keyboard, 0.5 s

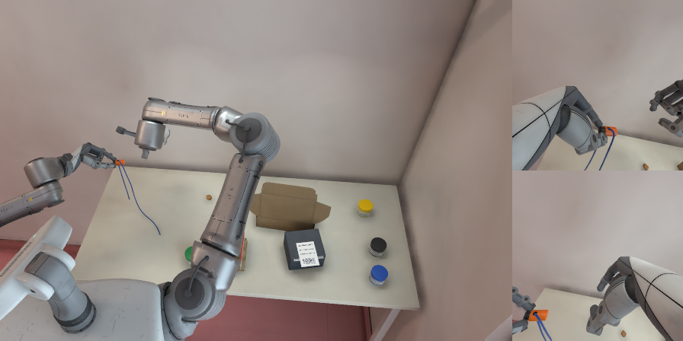R -336 984 996, -35 93 12, 28 -2 96, 16, tips 16 28 122, 18 74 124, 7 47 80, -11 43 71. L -466 1026 975, 79 59 19, 21 4 -98, 5, tips 16 -34 134, 17 -63 136, 7 -48 72, -11 -45 64. Base. Camera 2061, 1 74 68, 100 -2 0

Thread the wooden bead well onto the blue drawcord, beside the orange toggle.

R> d79 f91 w28 k10 e13 l23 L> d1 r13 i1 j3 x5
